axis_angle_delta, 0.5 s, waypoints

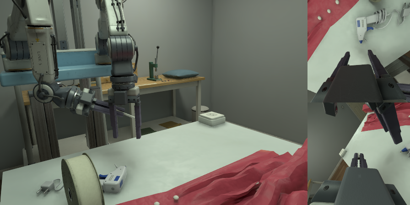R 668 67 1036, 39 85 -36, 45 -51 -73, 5. L 784 35 1001, -1 0 -100, -65 -76 0, 58. Camera 1362 -214 1242, -83 50 -23, 52 85 -4

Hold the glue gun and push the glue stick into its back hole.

right position: -1.0 -1.9 0.8; rotation: 0.99 -0.05 -0.15 13.7; gripper: 0.0
left position: 2.3 -4.0 -4.5; rotation: -0.16 -0.96 -0.21 0.5
